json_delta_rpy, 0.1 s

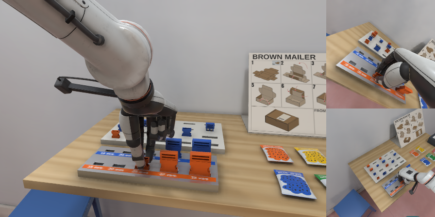R 479 -234 48, 5 -1 -100, 99 -13 5, 7, tips 21 51 177, 34 79 179, 9 79 178, -15 60 80, -31 59 73. Base. Camera 3 -318 318, 95 7 -30, 7 -100 -1

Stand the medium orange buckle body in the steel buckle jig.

{"arm": {"position": {"x": -0.2, "y": 0.3, "z": 0.8}, "grip": 0.04, "thumb": {"thumb_x": 0.0, "thumb_y": -4.0, "thumb_z": 1.0}, "index": {"index_x": 0.5, "index_y": 2.6, "index_z": 0.9}, "middle": {"middle_x": 0.0, "middle_y": 2.1, "middle_z": 1.0}}}
